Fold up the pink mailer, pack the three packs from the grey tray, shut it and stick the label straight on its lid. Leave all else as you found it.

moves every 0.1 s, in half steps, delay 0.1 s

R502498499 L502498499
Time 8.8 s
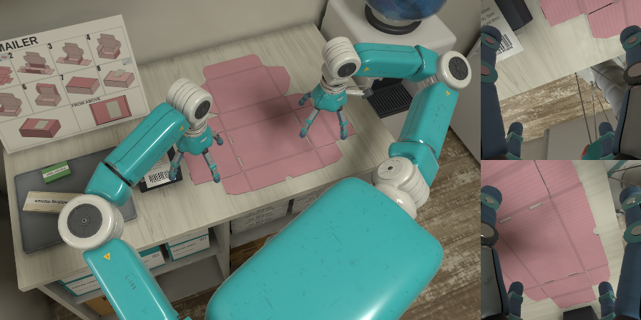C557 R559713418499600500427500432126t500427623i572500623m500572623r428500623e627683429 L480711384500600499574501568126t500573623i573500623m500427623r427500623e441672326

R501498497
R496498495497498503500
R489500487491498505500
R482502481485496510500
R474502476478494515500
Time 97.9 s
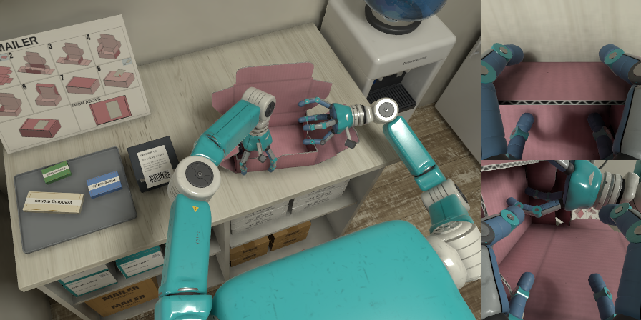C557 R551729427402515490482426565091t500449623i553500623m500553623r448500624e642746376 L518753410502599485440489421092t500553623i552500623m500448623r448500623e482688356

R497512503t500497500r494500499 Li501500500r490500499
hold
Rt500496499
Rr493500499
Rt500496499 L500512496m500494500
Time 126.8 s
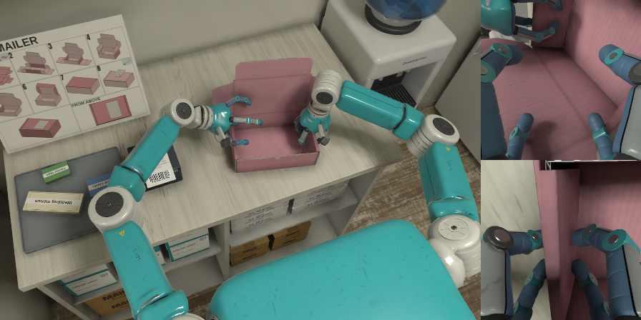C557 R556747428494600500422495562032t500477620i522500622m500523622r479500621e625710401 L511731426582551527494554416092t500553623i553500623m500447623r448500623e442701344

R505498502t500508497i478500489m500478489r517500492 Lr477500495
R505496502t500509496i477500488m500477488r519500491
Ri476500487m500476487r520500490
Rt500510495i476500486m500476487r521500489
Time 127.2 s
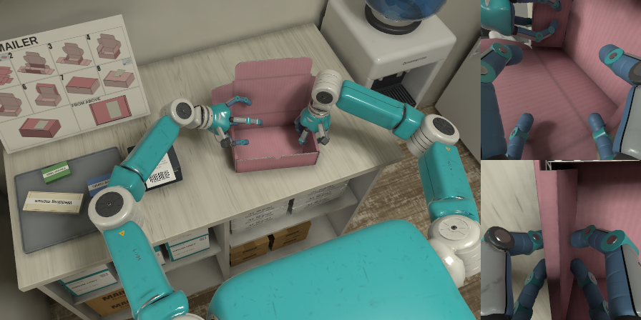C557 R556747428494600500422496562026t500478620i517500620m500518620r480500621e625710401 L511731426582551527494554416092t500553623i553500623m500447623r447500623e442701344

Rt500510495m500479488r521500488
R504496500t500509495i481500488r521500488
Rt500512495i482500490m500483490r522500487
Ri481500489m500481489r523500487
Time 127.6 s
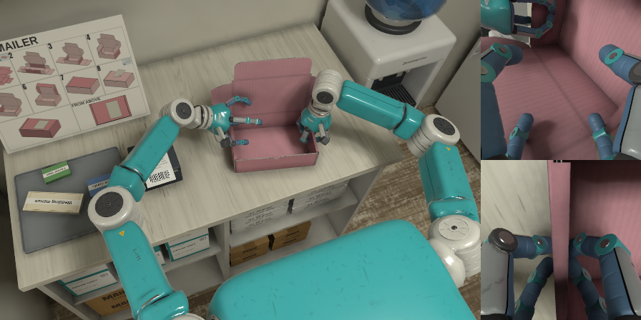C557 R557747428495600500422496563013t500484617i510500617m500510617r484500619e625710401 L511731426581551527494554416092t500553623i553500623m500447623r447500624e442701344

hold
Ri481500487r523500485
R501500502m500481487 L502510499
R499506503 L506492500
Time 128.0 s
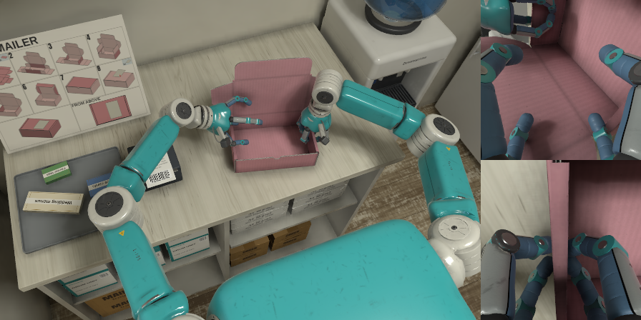C557 R557747428495600500422496563012t500485618i510500618m500510618r484500620e625710401 L511731426581551527494553416092t500553623i553500623m500447623r446500624e442701344

R499506503 L507472491
L504454477r485500495
R500504500500498500500 L518460461509496501500r501500500
R498504501500496500500 L540482447524490506500r516500503
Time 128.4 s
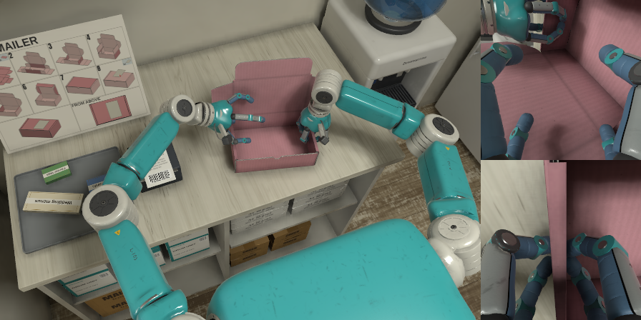C557 R557748429495600500422496562012t500484619i510500618m500510618r484500620e625710401 L513724421581551529495554416092t500553623i553500623m500447623r427500619e437697341

R498504501500494500500 L551498438532486505500r519500504e453460466
R498504501500494500500 L541498450527490503500
R498504501499494503500 L527498469516496503500r508500501
L521500481511498502500
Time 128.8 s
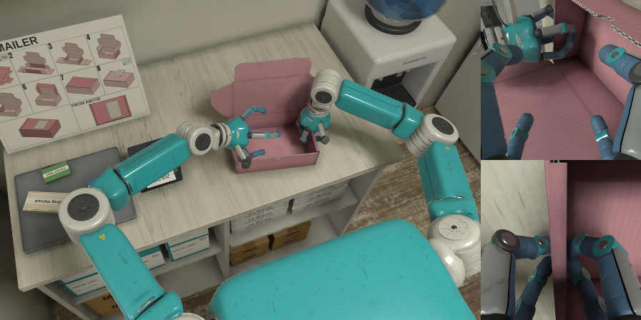C557 R557748429495600499420496560012t500484619i510500618m500510618r484500620e625710402 L522724411576547544499569427092t500553623i553500623m500447623r445500623e431689337

R498504501500496500500 L520500486511498502500
R498504501500496500500 L526502484510498503500
R498504501500496500500 L533504481510498503500e544396515
R497504499500496500500 L525502480510498503500e571356514
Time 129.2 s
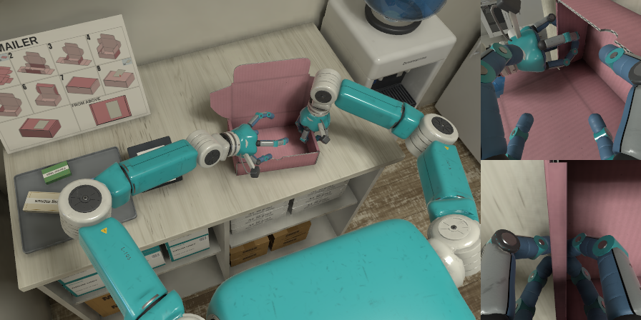C557 R556748429495600499419496558012t500484619i510500618m500510618r484500620e625709402 L527725408575545549499574433092t500553623i553500623m500447623r447500623e436675338

R497504499498494501500 L516498479509500501500e577374507
L514500480509498501500
R496504501500492500500 L529508481517498506500
R493504503501486502500 L562518477534502517500
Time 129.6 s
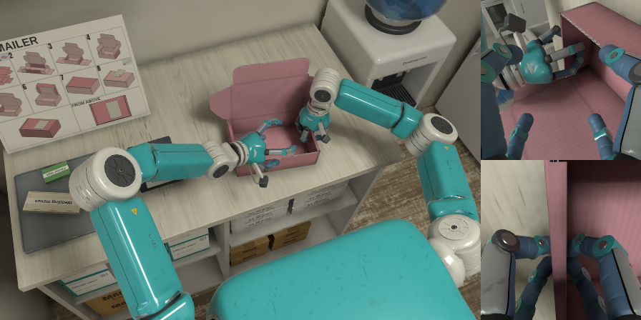C557 R556748430495600499417497555012t500484619i510500618m500510618r484500620e624709402 L531725404573542554498580441092t500553623i553500623m500447623r447500623e453653340

R491504504499482503500 L584526475545506524500
R493504503498482501500 L592528478548508527500e649488521
R493504503500484500500 L586528485544512522500e602520521
R493504503500488500500 L575526500535518513500e539552530
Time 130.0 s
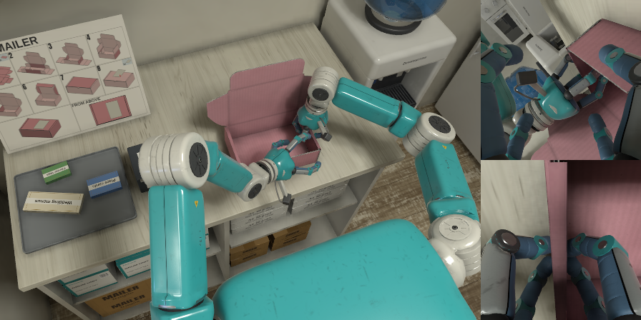C557 R555748430495600499411496545012t500485619i510500618m500510618r484500620e622709402 L550731400570535562479594472092t500553623i553500623m500447623r447500623e482650345

R494504502500492500500 L564526512525524504500e496574536
L557524521519530495500e483584534
R497502499 L541518519512526493500
R497502499498498501500 L518508508505514496500
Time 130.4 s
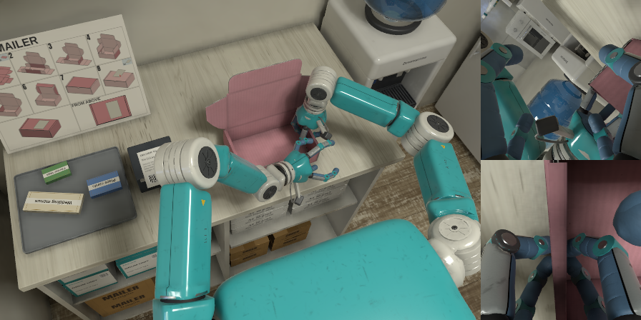C557 R554748431495600499409496542012t500484619i510500618m500510618r484500620e622708402 L563736404582525552476597491092t500553623i553500623m500447623r447500623e481665352

hold
hold
L500498500
R499504498t500507496i484500490m500485490r519500489 L503502501
R499506498t500505498i487500493m500488493r516500491 L507510502
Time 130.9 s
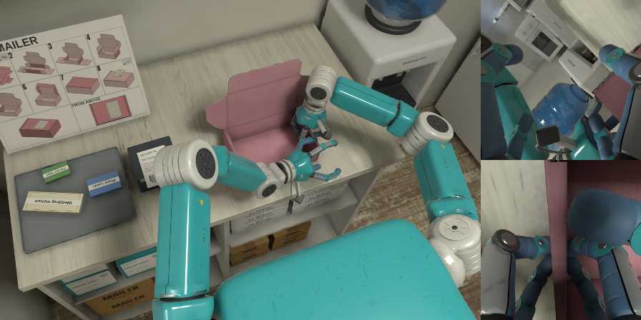C557 R554748431495600498409497542012t500484619i510500618m500510618r484500620e621708402 L563737404583525550476597492092t500553623i553500623m500447623r447500623e480667353

R499508498t500504498i489500494m500490494r514500492 L510516503
Rt500503499i491500495m500491495r512500494 L505518502
Rt500502499i492500496m500493496r511500495 L502520499
Ri493500496r510500495 L500518500
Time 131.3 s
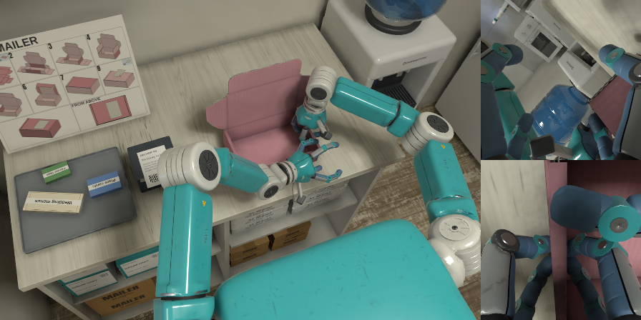C557 R554748431495600498409496542013t500484619i510500618m500510618r484500620e621709402 L564740404583524550477597492092t500553623i553500623m500447623r447500623e482671354

Rt500501500i494500497m500494497r509500496 L499520498
L499520498
Rm500495498
Ri495500497r508500496 Lr500500501
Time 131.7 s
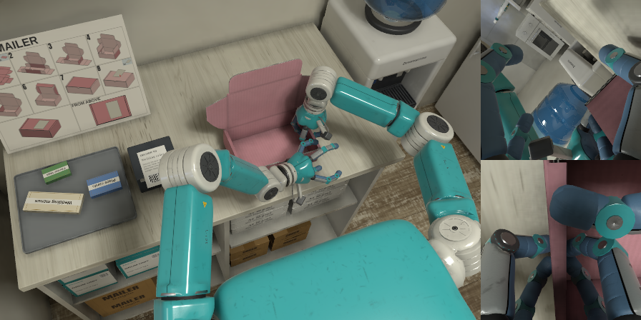C557 R554748431495600499409496542014t500483619i510500618m500510618r484500620e621709402 L565740405583522551477597495092t500553623i553500623m500447623r447500623e482671354

Rr508500497
Rt500501500i497500499m500497499r504500499 Lr499500501
R499504498t500501500i499500500m500499500r501500500 L499520498
R499502498t500499500i501500500m500501500r499500500
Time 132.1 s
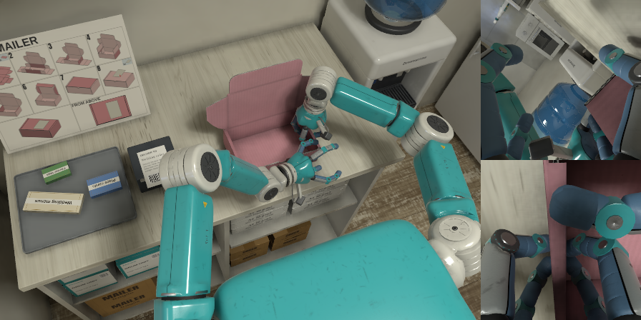C557 R554748431495600499409496542014t500483620i510500619m500511619r483500620e621709402 L565741405583522551476597496092t500553623i553500623m500447623r448500623e482672354

Rt500497500i503500500m500503500r497500500
Rt500496500i504500500m500504500r496500500
Rt500491501i512500502m500512502r492500501 Lr498500501
Rt500488503i517500504m500514503r489500502
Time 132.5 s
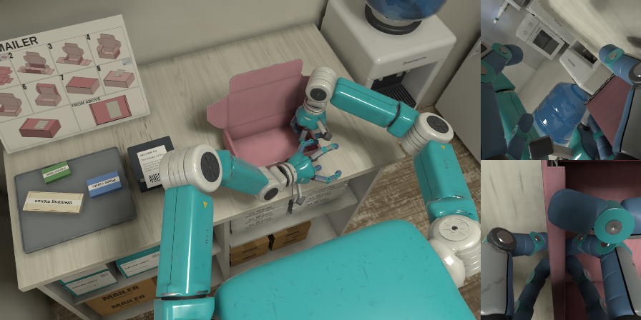C557 R554748431495600498409497541024t500478620i515500619m500515619r479500620e622709402 L564741405583522552476597496092t500553623i553500623m500447623r448500623e482672354

Rt500491502m500513503r491500502
Rt500496502m500509503 Lr497500501
hold
Ri502500501m500503501r499500501
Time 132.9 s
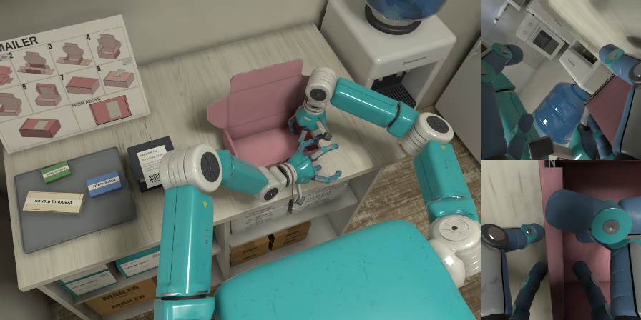C557 R554748430495600498409496541045t500470623i529500622m500528623r471500622e621709402 L565741405583522552476597496092t500553623i553500623m500447623r448500624e482672354

Ri502500501m500502500r499500501 Lr497500500
hold
Lr496500500
Lr496500500
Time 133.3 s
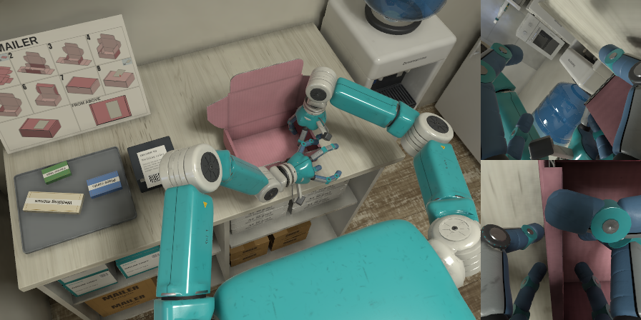C557 R554748430495600498409496541047t500470623i530500623m500530623r470500623e621709402 L565741405583522552476597496092t500553623i553500623m500447623r448500623e482672354

R501498502
hold
L499520498
hold
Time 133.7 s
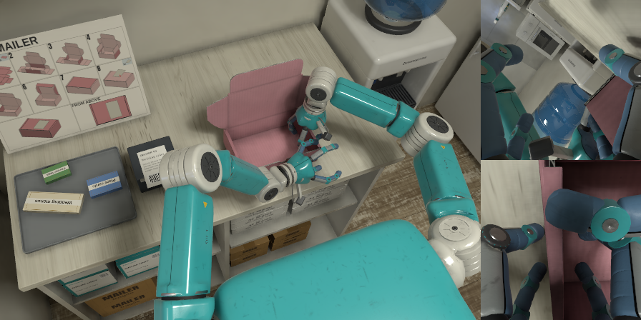C557 R554748431495600498409496541047t500470623i530500623m500530623r470500623e621709402 L565741405583522552476597496092t500553623i553500623m500447623r448500623e482672354

hold
R502464506t500492500i508500500m500508500r492500500 Lr496500499
R501430508t500484500i516500500m500516500r484500500e496458508
R499416509t500479500i521500500m500521500r479500500e497436510
